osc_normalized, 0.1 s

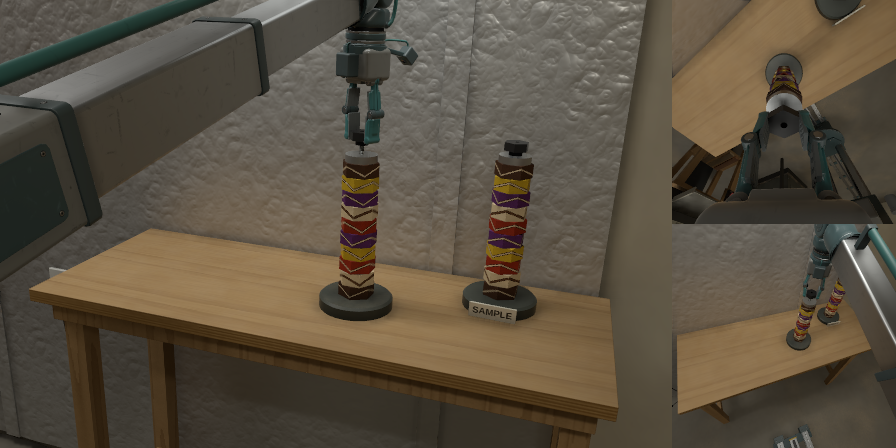R 994 -92 309, 0 0 -100, -52 -86 0, 35. Camera -42 -410 506, 90 31 -31, 34 -94 3

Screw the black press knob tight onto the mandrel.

[0.000, 0.000, -0.020, 0.000, 0.000, 0.000, 0.47]
